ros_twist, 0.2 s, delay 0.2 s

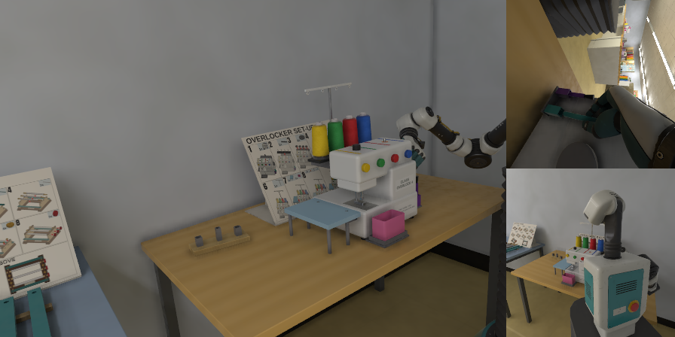R 474 -180 871, 58 40 -71, -57 82 0, 1, tips 15 35 125, 16 58 126, 7 44 67, -10 42 59, -22 41 54. Base. Camera 728 1217 1277, 21 -95 -25, -98 -19 -10

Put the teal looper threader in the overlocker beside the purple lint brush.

twist: {linear: {x: 0.000, y: 0.003, z: -0.023}, angular: {x: 0.00, y: 0.00, z: 0.00}}
gripper: {position: 0.000}
thumb: {thumb_x: 0.000, thumb_y: 0.000, thumb_z: 0.000}
index: {index_x: 0.000, index_y: 0.000, index_z: 0.000}
middle: {middle_x: 0.000, middle_y: 0.000, middle_z: 0.000}
ring: {ring_x: 0.000, ring_y: 0.000, ring_z: 0.000}
little: {little_x: 0.000, little_y: 0.000, little_z: 0.000}
cmd_vel: {linear: {x: 0.000, y: 0.000}, angular: {z: 0.00}}
